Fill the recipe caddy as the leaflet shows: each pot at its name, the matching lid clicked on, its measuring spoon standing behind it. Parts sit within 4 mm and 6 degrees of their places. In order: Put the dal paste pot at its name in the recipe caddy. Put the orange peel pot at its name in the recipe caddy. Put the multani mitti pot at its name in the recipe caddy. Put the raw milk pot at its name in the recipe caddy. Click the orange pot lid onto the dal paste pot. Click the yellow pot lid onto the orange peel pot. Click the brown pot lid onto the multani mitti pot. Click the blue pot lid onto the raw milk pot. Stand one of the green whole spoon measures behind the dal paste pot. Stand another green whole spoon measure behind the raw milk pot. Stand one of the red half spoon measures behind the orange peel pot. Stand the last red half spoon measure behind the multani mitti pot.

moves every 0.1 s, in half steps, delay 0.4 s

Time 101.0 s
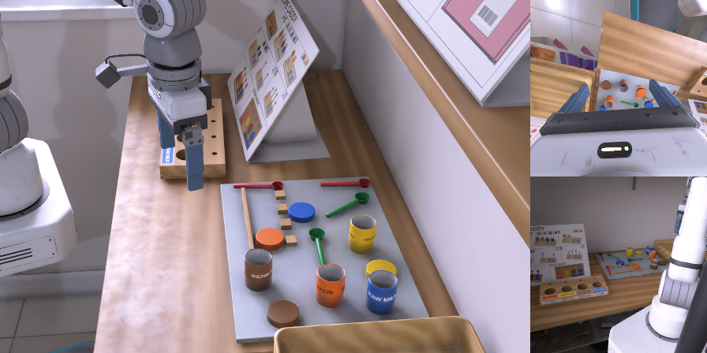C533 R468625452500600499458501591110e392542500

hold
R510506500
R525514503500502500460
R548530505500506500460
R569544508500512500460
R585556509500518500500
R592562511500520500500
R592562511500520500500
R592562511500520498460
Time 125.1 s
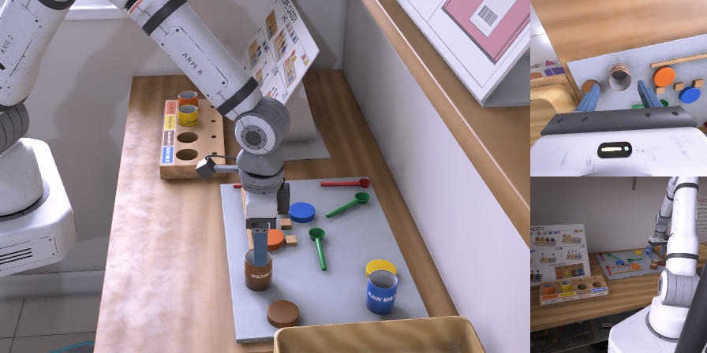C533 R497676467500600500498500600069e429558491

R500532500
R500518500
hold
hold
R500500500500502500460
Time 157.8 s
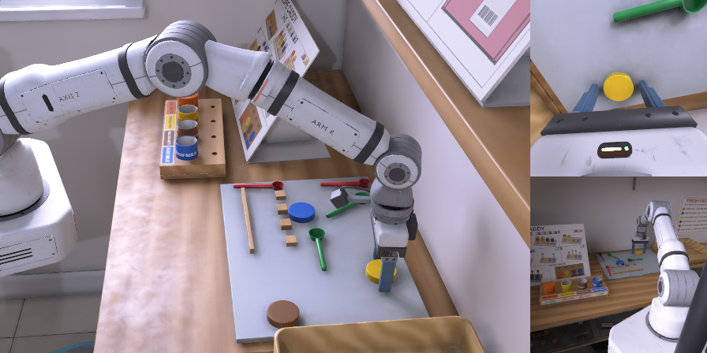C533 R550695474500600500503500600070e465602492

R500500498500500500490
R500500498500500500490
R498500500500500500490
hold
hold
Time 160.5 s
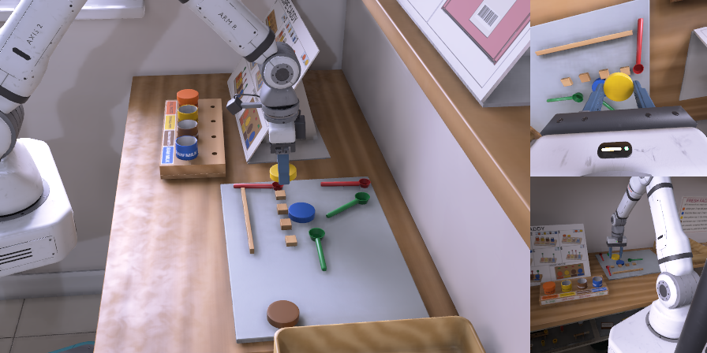C533 R506679532507600501498499600052e433559520

R436486583501498496500
R434486583502498498500
R435486585502498498500
R437486585502496498500
R435486585502496498500
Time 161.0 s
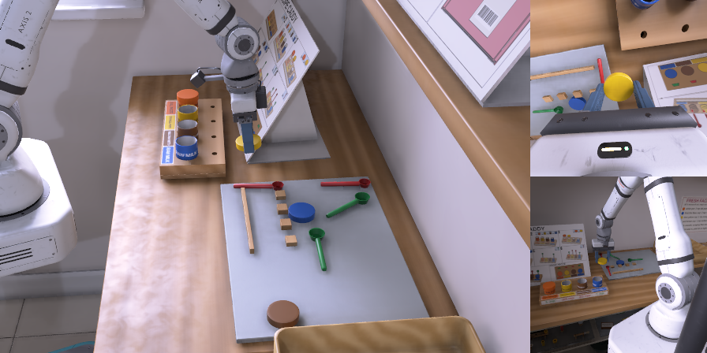C533 R489675555511599501496500600052e420553529

R436486583502498498500
R436486583502498498500
R437490585
R442502580500498500500
R449516566
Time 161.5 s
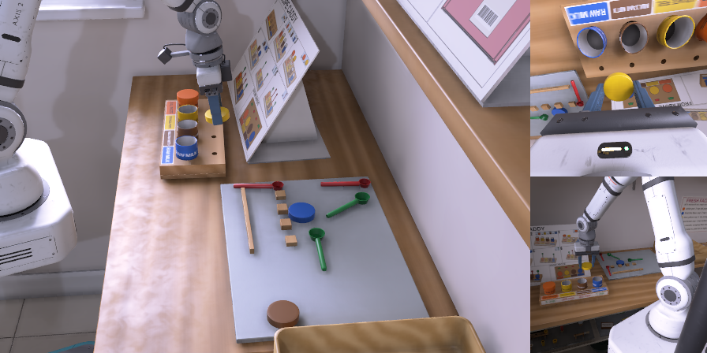C533 R471671578514599502493499600052e409550536

R469526540
R488530514502500500500
R498522502
R500508500
hold
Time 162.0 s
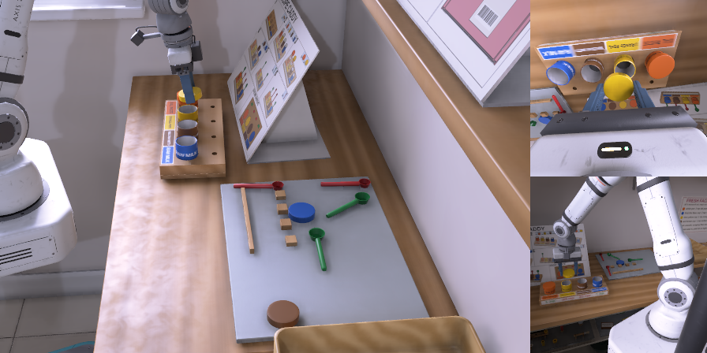C533 R455671599515599502492499600052e402550544

hold
R500510498
R498520498
R498522500
R500516500
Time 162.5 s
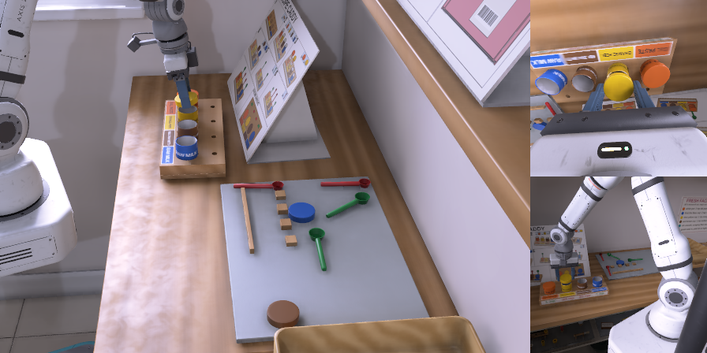C533 R453675601516599503492498600052e403552547

R502508500
R506504499498500500500
R504504499498500502500
R502504502499500508500
R500504500499500514500
